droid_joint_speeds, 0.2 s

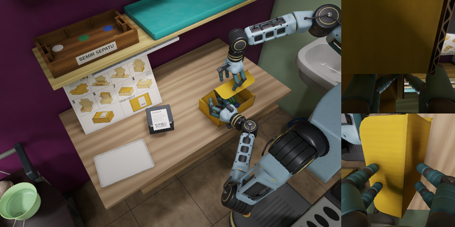R joints 114 3 -117 72 122 -75 58, 502 18 962, 0 0 -100, 100 2 0, 61, tips 19 -39 131, 19 38 131, -19 38 131, -19 -37 131. L joints 5 28 -52 114 -62 -59 -6, 512 109 878, 100 4 -7, -4 100 -2, 0, tips 19 11 130, 19 -2 129, -19 -4 130, -19 9 130. Torso joints 658. Base. Camera -45 689 1786, 53 -33 -78, -58 -81 -5

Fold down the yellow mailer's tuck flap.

[-0.16, -0.05, -0.04, -0.14, -0.09, 0.06, -0.06, 0.45, 0.000, 0.007, 0.000, 0.000, 0.000, 0.000, 0.000, 0.000, 0.000, 0.000, 0.000, 0.000, 0.00, 0.00, 0.00, 0.00, 0.00, 0.00, 0.00, 1.00, 0.000, 0.040, 0.020, 0.000, -0.050, 0.037, 0.000, -0.071, 0.068, 0.000, 0.075, 0.060, 0.000, 0.000, 0.000, 0.00]
